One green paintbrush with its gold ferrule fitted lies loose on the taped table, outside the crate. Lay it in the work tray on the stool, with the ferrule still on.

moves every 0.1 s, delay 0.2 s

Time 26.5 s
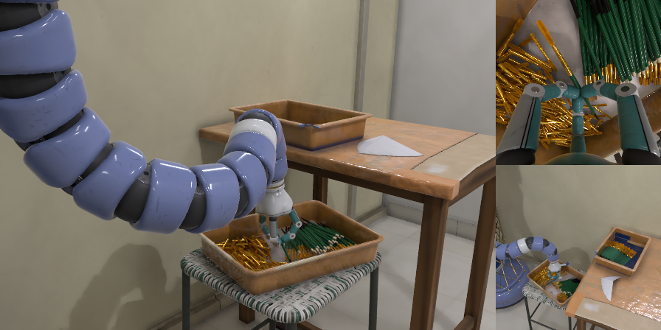C517 R520634525513599505574493433003t500492632i510507632m491503631e499566457

R504504497
R503505497
R502505498
R500505499
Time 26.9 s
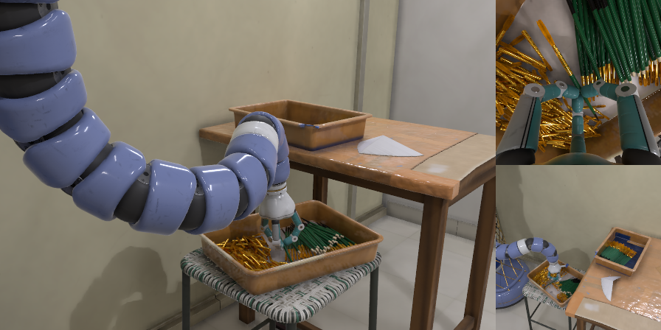C517 R522636523513599505574493433003t500492632i510507632m491503631e499567456

R499506500
R499506500i495497497m503500498
R499506500
R499506500
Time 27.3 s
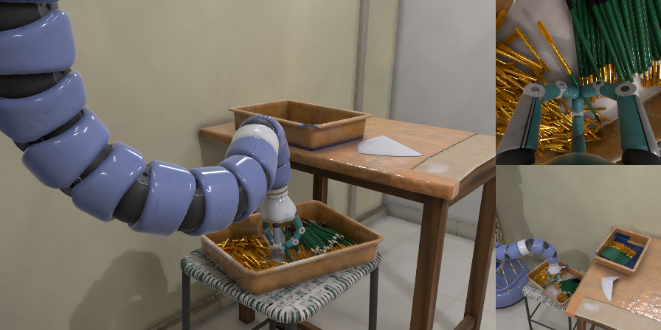C517 R522638523513599505574493433003t500492632i511507632m492504631e499568455

R499506500
R499506500
R499506500
R499499500
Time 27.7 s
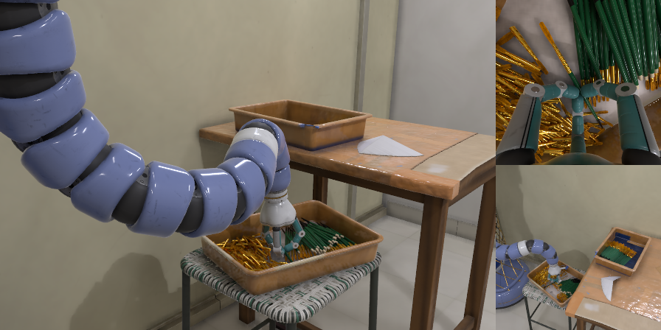C517 R522640523513599505574493433003t500492632i511507632m492503631e498569456

hold
hold
hold
hold
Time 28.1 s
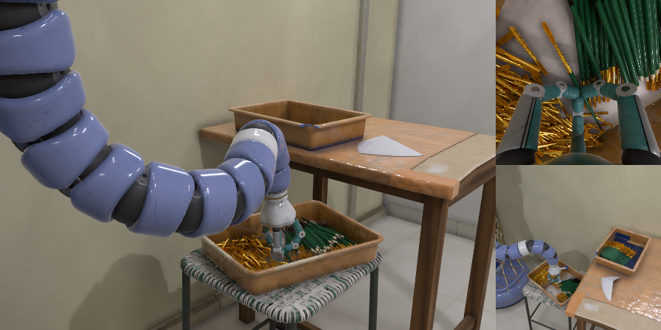C517 R522640523513599505574493433003t500493632i510507632m492503631e498569456

hold
Rt500502499i496497498
Rt500501499i498498499m501500499
Rt500499500i501500500m499500500
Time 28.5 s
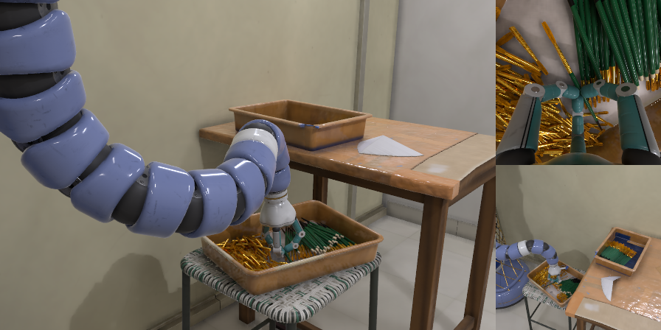C517 R522640523513599505574493433003t500493632i510507632m492503631e498569456

Rt500497500i502501500m498501500
Rt500495500i504503500m496502500
Rm497502500
Rt500496500i501501500
